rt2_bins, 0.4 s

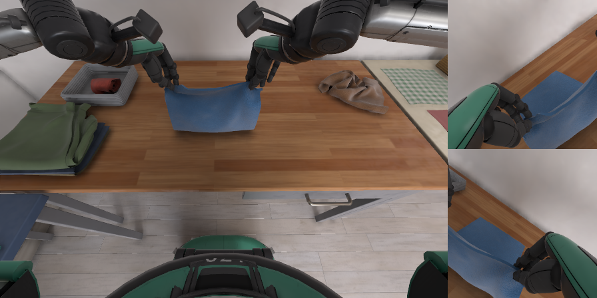R 493 -70 1018, 10 18 -98, 98 15 13, 0, tips 17 42 124, 23 53 126, 5 50 124, -13 47 122, -27 49 109. L 496 134 1011, 11 -18 -98, -98 15 -14, 0, tips 19 -44 122, 25 -59 126, 4 -56 125, -13 -51 122, -27 -53 109. Base. Head 0 49. Camera 137 0 1266, 55 0 -84, 0 -100 0

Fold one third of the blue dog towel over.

0 108 128 106 129 141 125 255 128 128 128 128 128 128 128 128 128 128 128 128 128 128 128 108 128 106 126 141 131 255 128 128 128 128 128 128 128 128 128 128 128 128 128 128 128 128 128 128 128 128
